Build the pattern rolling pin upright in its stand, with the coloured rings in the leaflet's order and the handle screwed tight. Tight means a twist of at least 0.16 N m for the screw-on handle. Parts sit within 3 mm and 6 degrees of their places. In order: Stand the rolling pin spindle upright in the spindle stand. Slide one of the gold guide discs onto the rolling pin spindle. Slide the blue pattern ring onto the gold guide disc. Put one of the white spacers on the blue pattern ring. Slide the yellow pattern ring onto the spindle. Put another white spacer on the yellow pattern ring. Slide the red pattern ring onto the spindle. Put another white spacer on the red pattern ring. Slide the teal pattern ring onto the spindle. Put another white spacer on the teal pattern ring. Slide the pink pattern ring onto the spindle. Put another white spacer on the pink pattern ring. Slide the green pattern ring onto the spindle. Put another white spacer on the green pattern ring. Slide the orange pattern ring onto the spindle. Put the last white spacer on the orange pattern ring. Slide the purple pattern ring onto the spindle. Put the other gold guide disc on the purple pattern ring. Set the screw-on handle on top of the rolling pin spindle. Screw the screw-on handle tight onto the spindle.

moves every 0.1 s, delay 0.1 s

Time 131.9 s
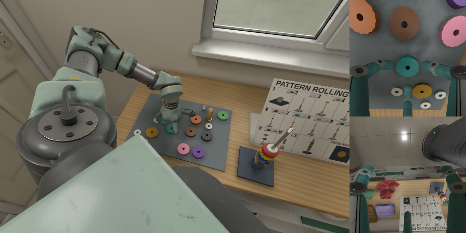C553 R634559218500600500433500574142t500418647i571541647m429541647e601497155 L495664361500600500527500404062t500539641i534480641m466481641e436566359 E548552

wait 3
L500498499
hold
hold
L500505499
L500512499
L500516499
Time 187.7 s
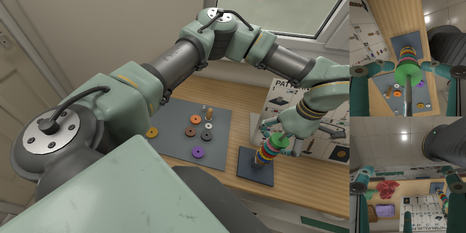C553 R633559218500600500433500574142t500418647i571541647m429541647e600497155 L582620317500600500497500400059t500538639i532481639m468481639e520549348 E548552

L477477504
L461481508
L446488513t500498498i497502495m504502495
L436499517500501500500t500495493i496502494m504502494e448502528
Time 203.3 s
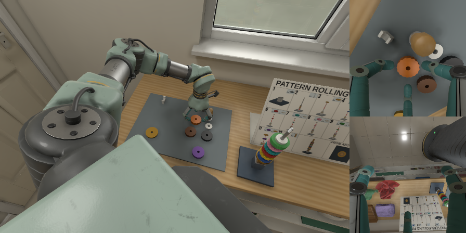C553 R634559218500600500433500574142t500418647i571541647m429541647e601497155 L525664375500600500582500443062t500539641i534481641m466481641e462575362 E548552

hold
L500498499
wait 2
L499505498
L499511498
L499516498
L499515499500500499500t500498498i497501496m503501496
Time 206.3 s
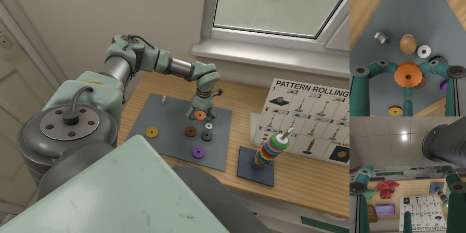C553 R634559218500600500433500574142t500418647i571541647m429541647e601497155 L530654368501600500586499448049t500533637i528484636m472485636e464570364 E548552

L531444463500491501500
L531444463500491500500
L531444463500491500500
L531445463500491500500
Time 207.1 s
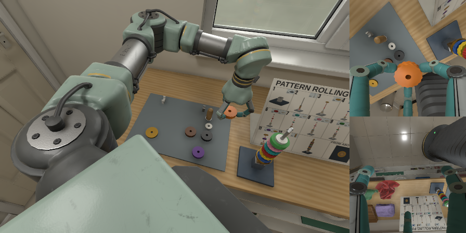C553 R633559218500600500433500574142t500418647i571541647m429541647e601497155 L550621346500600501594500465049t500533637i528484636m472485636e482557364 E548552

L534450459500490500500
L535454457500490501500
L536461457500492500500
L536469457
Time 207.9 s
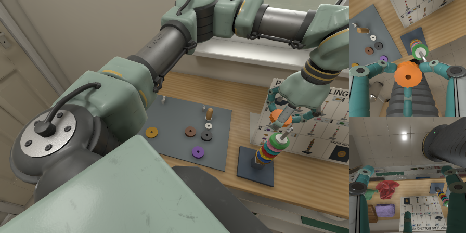C553 R633559218500600500433500574142t500418647i571541647m429541647e600497155 L575595318499600500598501480049t500533637i528484636m472485636e515543351 E548552

L510498487
hold
hold
hold
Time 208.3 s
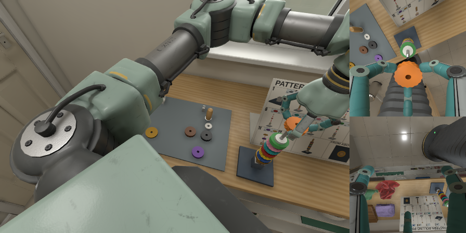C553 R633559218500600500433500574142t500418647i571541647m429541647e600497155 L579595313500600500598500480049t500533637i528484636m472485636e518543349 E548552

Li495503498m506502498
hold
hold
hold
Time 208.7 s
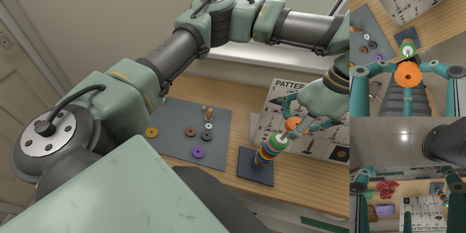C553 R633559218500600500433500574142t500418647i571541647m429541647e600497155 L579595313500600500598500480049t500533637i528484636m472484636e518543348 E548552

hold
L497499500
hold
hold
hold
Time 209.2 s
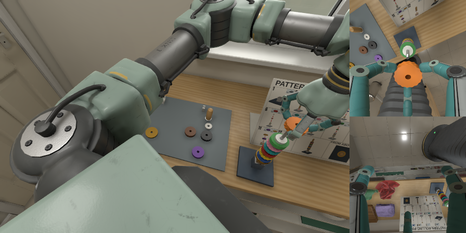C553 R633559218500600500433500574142t500418647i571541647m429541647e600497155 L579595313500600500598500480049t500533637i528484636m472484636e518543349 E548552

L502502504
L505506508
L508511511
L508514511
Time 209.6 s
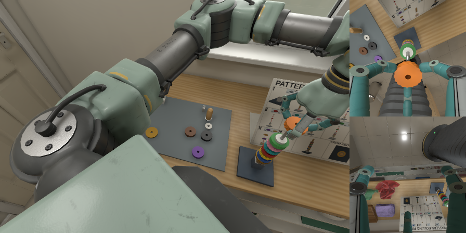C553 R633559218500600500433500574142t500418647i571541647m429541647e600497155 L580597315500600500598500480049t500533637i528484636m472484636e519544348 E548552

L505516508
L502518505
L500519502
L499520501
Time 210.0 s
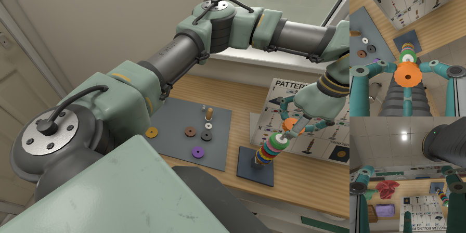C553 R633559218500600500433500574142t500418647i571541647m429541647e600497155 L582603317500600500598500480049t500533637i528484636m472484636e519548348 E548552

L498524500
L498529499
L498529500
L498524500t500495498i496503499m504503499
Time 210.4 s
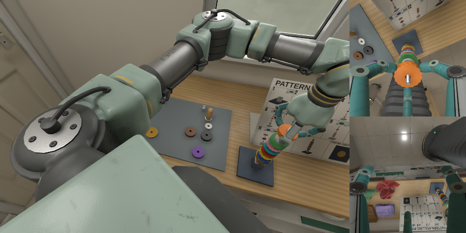C553 R633559218500600500433500574142t500418647i571541647m429541647e600497155 L582612317500600500598500480049t500533637i528484636m472484636e519554349 E548552

L498514500t500499500i499501500m501501500
Lt500501501i501500501m499500501
Lt500502502i502499503m498499503
Lt500502503
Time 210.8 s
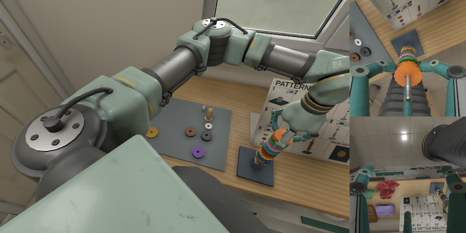C553 R633559218500600500433500574142t500418647i571541647m429541647e600497155 L582616317500600500598500480051t500534638i529484637m471484637e519556348 E548552

hold
Lt500502502i499500500m501500500
Lt500501500i501499500m499499500
Lt500501499i501499499
Li502498500m498499500
Lt500501499
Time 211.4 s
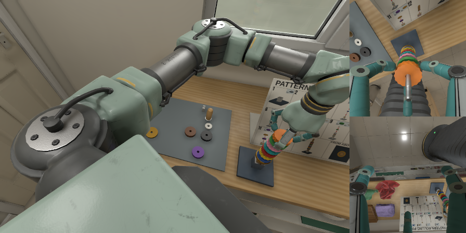C553 R633559218500600500433500574142t500418647i571541647m429541647e600497155 L582616317500600500598500480057t500537640i531482639m469482639e519556348 E548552

Li501499500
Lm499499500
L499496500
L499490500
L499478500
L498464500
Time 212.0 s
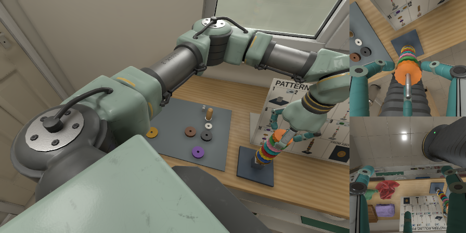C553 R633559218500600500433500574142t500418647i571541647m429541647e600497155 L582613317500600500598500480059t500538639i532481639m468481640e519554348 E548552

L497457501t500496496i496502494m504502494
L496458505t500495493e499476500
L492471512500504500500t500496494m503502494
L488488522500508500500t500498497i497502498m503502497
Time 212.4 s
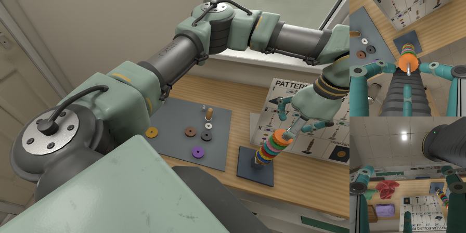C553 R633559218500600500433500574142t500418647i571541647m429541647e600497155 L582602318500600500598500480050t500533634i528483634m472483634e519547349 E548552

L483506534500514500500
L477521543500518500500t500499500
L473531548500520500500t500498500m501501500
L469537549500521500500t500501502i498501499m501501500
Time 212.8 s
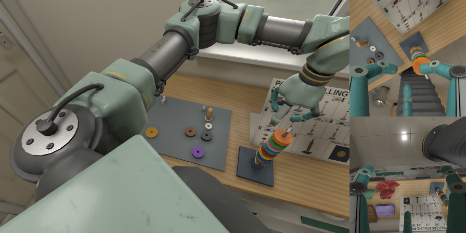C553 R633559218500600500433500574142t500418647i571541647m429541647e600497155 L575605331500600500592500462045t500532633i526485633m474485632e509548355 E548552

L468540546500522500500t500498501i495503498m505503499
L466542543500522500500t500501500i499501499m501500500
L465544540500523500500t500497498i497502499m503502499
L464547537500523500500i502499501m498499501
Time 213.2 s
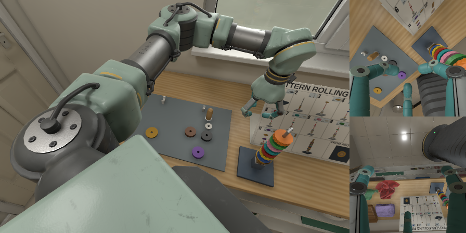C553 R633559218500600500433500574142t500418647i571541647m429541647e600497155 L565619346500600500580500440041t500531633i523487632m476486632e496554360 E548552

L464549535500523500500t500498499
L463550531501523500500
L462551528501523500500
L462552525500523500500i501499500
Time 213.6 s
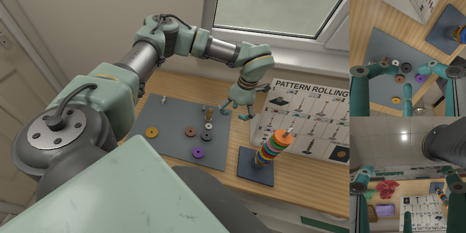C553 R633559218500600500433500574142t500418647i571541647m429541647e600497155 L555634355500600500564500423042t500529632i525486632m475486633e488559363 E548552

L465551522500522500500
L469548518500521499500
L475543514500517499500
L480540511
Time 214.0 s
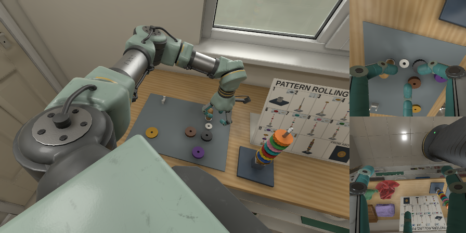C553 R633559218500600500433500574142t500418647i571541647m429541647e601497155 L543653363500600500540500408043t500529632i526485632m475486633e477569363 E548552

L485535508500505500500
L490528505
L495519502
hold
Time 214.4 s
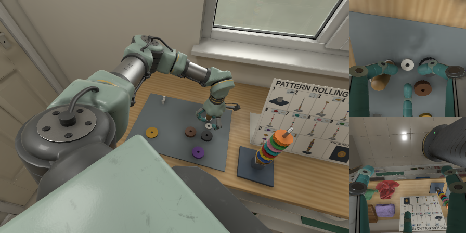C553 R633559218500600500433500574142t500418647i571541647m429541647e601497155 L539663365500600500536500407043t500529632i526485632m475486633e476574362 E548552

hold
hold
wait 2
L498507499
L498515499t500499500m501500500
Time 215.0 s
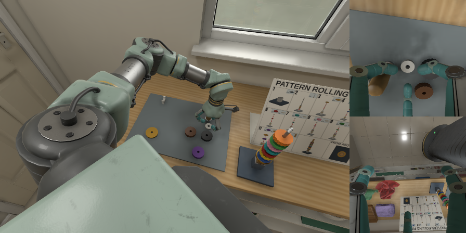C553 R633559218500600500433500574142t500418647i571541647m429541647e601497155 L540664365500600500536500407043t500529632i526485632m475486633e476575362 E548552

L498520499t500497499i497502498m504502498
L499519500501500499500t500497500i497502500m503502500
L499515499t500498500i498501500m502501499
L499512499t500497499i496502499m504502498
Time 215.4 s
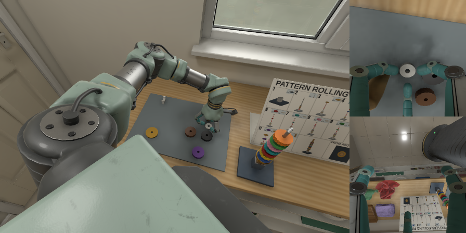C553 R633559218500600500433500574142t500418647i571541647m429541647e601497155 L539671365500600500536500407037t500527632i523486632m478487632e477579361 E548552

Lt500501500i499500500m501501500
Lt500498500i497502499m503502499
Lt500501501i501500501m498499502
Lt500497501i498502501m502501501
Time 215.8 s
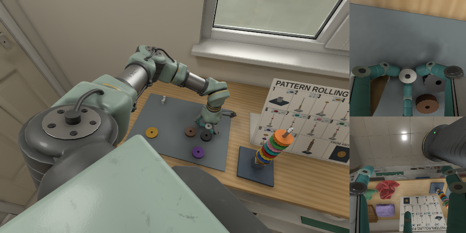C553 R633559218500600500433500574142t500418647i571541647m429541647e601497155 L539673365500600500536500407033t500526632i521488631m480488631e477580360 E548552

Lt500496501i497502501m503502501
Lt500495501
Lt500501500i499500500m501500500
L499500500t500499498i497502498m503502498
